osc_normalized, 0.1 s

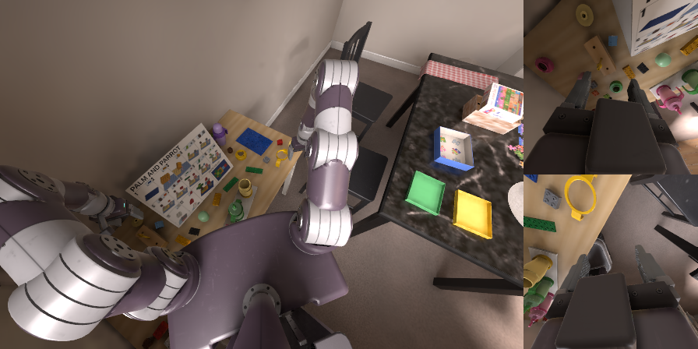R 423 -354 174, 0 0 -100, -12 -99 0, 85. L 330 383 245, 0 -1 -100, 0 -100 1, 68. Base. Camera 4 -21 938, 44 -15 -89, -32 -95 0

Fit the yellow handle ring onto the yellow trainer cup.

[0.120, 0.045, -0.096, 0.007, 0.000, -0.043, -0.81, 0.000, 0.000, 0.000, 0.000, 0.000, 0.000, -0.45, 0.000, 0.000, 0.000]
